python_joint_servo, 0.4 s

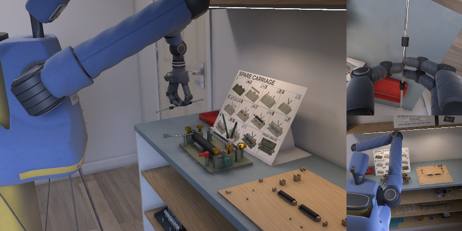R joints 117 -1 -104 104 -70 23 75, 596 229 107, 0 0 -100, -51 86 0, 0, tips 0 -12 158, 15 9 160, -15 9 160. Torso joints 587. Base. Camera 323 -1454 597, 13 94 -30, 99 -15 -5
arm.servo_j([2.045, -0.015, -1.807, 1.812, -1.218, 0.402, 1.313])
arm.gripper.move(0.000)
arm.move_thumb(0.000, -0.012, 0.158)
arm.move_index(0.015, 0.009, 0.160)
arm.move_middle(-0.015, 0.009, 0.160)
torso.move(0.587)
base.move(0.000, 0.000, 0.000)

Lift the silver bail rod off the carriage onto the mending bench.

arm.servo_j([1.996, -0.143, -1.787, 1.667, -1.249, 0.389, 1.583])
arm.move_thumb(0.000, -0.007, 0.155)
arm.move_index(0.015, 0.005, 0.158)
arm.move_middle(-0.015, 0.005, 0.158)
torso.move(0.588)
